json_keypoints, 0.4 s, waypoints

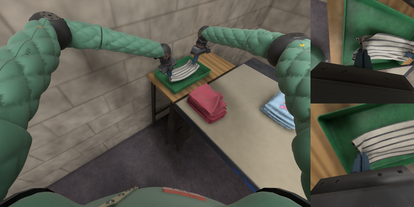R 1015 -296 896, -9 12 -99, -57 81 15, 3. L 879 -103 895, 19 -27 -94, 55 -77 33, 3. Base. Head 0 52. Camera 145 -2 1516, 61 0 -79, 0 -100 0
{"right": {"points": [1025.2, -310.3, 1014.6, 1021.4, -304.8, 894.2, 1008.2, -286.2, 897.7]}, "left": {"points": [855.9, -70.9, 1008.0, 884.9, -112.4, 898.6, 872.2, -94.5, 890.9]}, "base": [0.0, 0.0, 0.000], "head": [-0.001, 0.899]}

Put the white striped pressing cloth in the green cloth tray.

{"right": {"points": [1030.2, -314.2, 984.0, 1024.4, -307.0, 864.0, 1013.1, -290.8, 867.2]}, "left": {"points": [856.8, -69.7, 976.9, 888.4, -114.7, 869.5, 874.8, -95.7, 860.4]}, "base": [0.1, 0.2, 0.000]}
